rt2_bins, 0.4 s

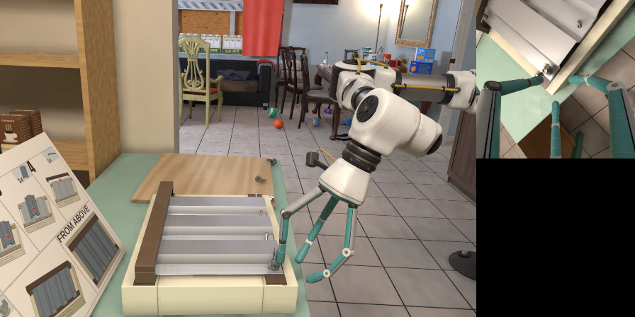R 526 236 85, 39 15 -91, -84 -33 -42, 53, tips 0 -32 200, 29 17 199, -29 17 199. Base. Camera 517 855 483, 18 -93 -32, -98 -21 4

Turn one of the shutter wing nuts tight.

0 141 116 128 128 128 128 174 128 127 128 128 128 128 128 128 128 128 128 128
